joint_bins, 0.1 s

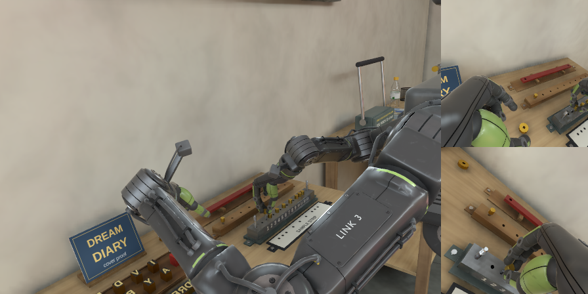R joints 58 9 -75 102 20 -97 77, 467 53 74, 4 0 -100, 100 1 4, 4, tips 15 38 124, 24 56 126, 7 56 126, -10 42 56, -22 41 51. L joints 23 63 -11 95 107 -67 9, 469 304 183, -16 -69 -70, -97 23 0, 24, tips 15 -19 124, 15 -75 125, 6 -43 75, -10 -40 66, -21 -39 60. Torso joints 430. Base. Camera -66 756 538, 67 -68 -29, -73 -68 -8

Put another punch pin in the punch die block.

127 128 127 128 127 129 128 0 128 128 128 128 128 128 128 128 128 128 128 128 128 128 128 128 128 128 128 128 128 128 66 128 128 128 128 128 128 128 128 128 128 128 128 128 128 128 128 128 128 128
